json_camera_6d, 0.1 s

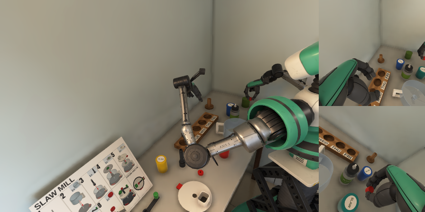R 578 -53 1159, 10 85 52, -71 -31 64, 10, tips 15 35 124, 23 58 126, 6 61 126, -10 42 56, -22 41 51. L 221 -48 1007, 61 64 47, 10 53 -84, 34, tips 15 -23 124, 24 -71 125, 6 -71 125, -10 -40 66, -22 -39 60. Base. Camera 1692, -14 -84 -53
{"right": {"position": [0.578, -0.053, 1.159], "rotation": [-0.700, 0.430, -0.571, -0.708, -0.309, 0.635], "gripper": 0.010, "thumb": [0.015, 0.035, 0.124], "index": [0.023, 0.058, 0.126], "middle": [0.006, 0.061, 0.126], "ring": [-0.010, 0.042, 0.056], "little": [-0.022, 0.041, 0.051]}, "left": {"position": [0.221, -0.048, 1.007], "rotation": [0.790, -0.555, -0.260, 0.095, 0.530, -0.843], "gripper": 0.034, "thumb": [0.015, -0.023, 0.124], "index": [0.024, -0.071, 0.125], "middle": [0.006, -0.071, 0.125], "ring": [-0.010, -0.040, 0.066], "little": [-0.022, -0.039, 0.060]}, "base": [0.000, 0.000, 0.000]}

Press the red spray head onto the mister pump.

{"right": {"position": [0.528, -0.058, 1.150], "rotation": [-0.658, 0.452, -0.602, -0.747, -0.291, 0.598], "gripper": 0.000, "thumb": [0.017, 0.053, 0.118], "index": [0.022, 0.049, 0.122], "middle": [0.006, 0.051, 0.121], "ring": [-0.011, 0.042, 0.056], "little": [-0.021, 0.041, 0.052]}, "left": {"position": [0.221, -0.048, 1.007], "rotation": [0.790, -0.556, -0.261, 0.095, 0.530, -0.842], "gripper": 0.034, "thumb": [0.015, -0.023, 0.125], "index": [0.023, -0.071, 0.125], "middle": [0.006, -0.071, 0.125], "ring": [-0.010, -0.040, 0.066], "little": [-0.021, -0.039, 0.060]}, "base": [0.000, 0.000, 0.000]}
